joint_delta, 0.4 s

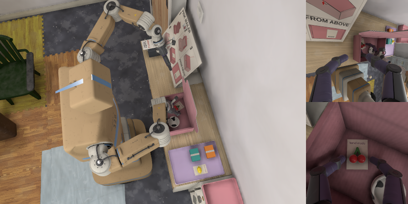R joints 91 -11 -115 77 -53 -25 -115, 481 47 20, 46 20 -87, 39 -92 0, 54, tips 0 -34 146, 0 36 147. L joints 113 55 -98 105 -60 20 -113, 478 233 228, 23 -51 -83, 7 -84 54, 39, tips 0 28 146, 0 -28 147. Torso joints 482. Base. Camera 298 -492 1506, 3 38 -92, 98 -20 -5

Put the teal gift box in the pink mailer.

R580534562605416519573493t500502500i500497500 L500500500500499500500499i500500499
